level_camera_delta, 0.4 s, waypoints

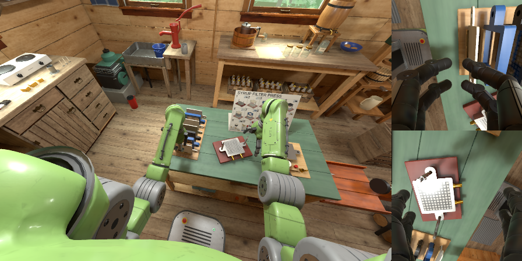R 317 634 388, 0 100 0, 19 0 -98, 126, tips 18 -74 147, 18 74 147, -18 74 147, -18 -74 147. L -86 661 381, 0 100 0, 29 0 96, 14, tips 18 15 146, 18 -15 146, -18 -15 146, -18 15 146. Base. Camera 832, 0 80 59, 100 0 0

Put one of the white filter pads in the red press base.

R498499499500500500500i500500500 L498499499500500500501t500500500i500500500m500500500r500500500 B528515539
